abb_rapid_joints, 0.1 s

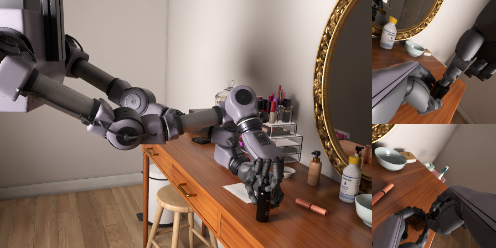R joints 51 -18 50 -46 -90 68, 683 -181 100, 1 1 -100, 49 -87 0, 15, tips 14 32 124, 22 61 125, 5 62 124, -12 43 55, -28 40 51. L joints 57 -20 23 59 -41 -6, 682 -175 50, -15 -90 -41, -99 16 0, 28, tips 14 -25 124, 22 -68 125, 5 -67 125, -12 -43 56, -28 -40 51. Torso joints 498. Base. Camera 444 -980 447, 3 97 -24, 100 -3 4
T_ROB_R: MoveAbsJ [51.4,-18.2,50.4,-46.3,-89.8,68.5], vmax, fine, tool0;
T_ROB_R: g_MoveTo 15.1;
T_ROB_R: Set_thumb [14.3,31.7,123.7];
T_ROB_R: Set_index [21.7,61.1,125.0];
T_ROB_R: Set_middle [5.0,62.5,124.2];
T_ROB_R: Set_ring [-11.8,42.6,55.5];
T_ROB_R: Set_little [-27.7,40.0,50.5];
T_ROB_L: MoveAbsJ [57.0,-20.3,22.8,59.4,-41.1,-5.9], vmax, fine, tool0;
T_ROB_L: g_MoveTo 27.8;
T_ROB_L: Set_thumb [14.4,-25.0,123.8];
T_ROB_L: Set_index [22.4,-68.3,125.5];
T_ROB_L: Set_middle [5.0,-67.4,125.5];
T_ROB_L: Set_ring [-11.7,-42.6,55.8];
T_ROB_L: Set_little [-27.8,-40.3,50.6];
Set_torso [497.6];
Set_base [0.0,0.0,0.0];

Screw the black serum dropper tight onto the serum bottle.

T_ROB_R: MoveAbsJ [62.9,-17.7,28.4,-44.4,-96.3,95.6], vmax, fine, tool0;
T_ROB_R: g_MoveTo 0.2;
T_ROB_R: Set_thumb [17.3,52.6,116.1];
T_ROB_R: Set_index [20.8,49.8,121.1];
T_ROB_R: Set_middle [5.0,52.9,120.4];
T_ROB_R: Set_ring [-11.6,42.2,55.8];
T_ROB_R: Set_little [-27.4,39.7,50.8];
T_ROB_L: MoveAbsJ [56.7,-20.3,23.3,59.1,-41.3,-5.5], vmax, fine, tool0;
T_ROB_L: g_MoveTo 12.7;
T_ROB_L: Set_thumb [16.7,-45.7,117.9];
T_ROB_L: Set_index [21.4,-56.2,122.1];
T_ROB_L: Set_middle [5.0,-56.9,121.1];
T_ROB_L: Set_ring [-11.6,-42.6,55.7];
T_ROB_L: Set_little [-27.6,-40.4,50.5];
Set_base [0.1,0.1,0.0];
